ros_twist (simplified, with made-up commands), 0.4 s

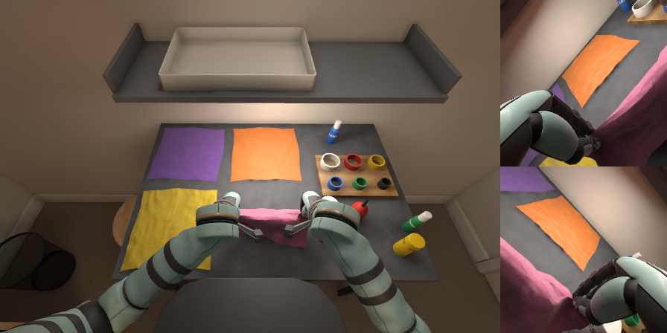R 346 -146 113, 0 0 -100, 100 -6 0, 0, tips 14 41 101, 17 50 106, 2 43 103. L 343 42 113, 0 0 -100, -100 5 0, 0, tips 15 -30 104, 18 -41 105, 4 -39 104. Base. Head 0 52. Camera 97 0 691, 57 0 -82, 0 -100 0

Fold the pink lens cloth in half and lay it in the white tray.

right_twist: {linear: {x: 0.003, y: 0.016, z: 0.098}, angular: {x: 0.01, y: 0.00, z: 0.04}}
right_gripper: {position: 0.000}
right_thumb: {thumb_x: 0.000, thumb_y: 0.000, thumb_z: 0.000}
right_index: {index_x: 0.000, index_y: 0.000, index_z: 0.000}
right_middle: {middle_x: 0.000, middle_y: 0.000, middle_z: 0.000}
left_twist: {linear: {x: 0.007, y: 0.017, z: 0.097}, angular: {x: 0.00, y: 0.00, z: 0.02}}
left_gripper: {position: 0.000}
left_thumb: {thumb_x: 0.000, thumb_y: 0.000, thumb_z: 0.000}
left_index: {index_x: 0.000, index_y: 0.000, index_z: 0.000}
left_middle: {middle_x: 0.000, middle_y: 0.000, middle_z: 0.000}
cmd_vel: {linear: {x: 0.000, y: 0.000}, angular: {z: 0.000}}
head: {pan: 0.00, tilt: 0.00}
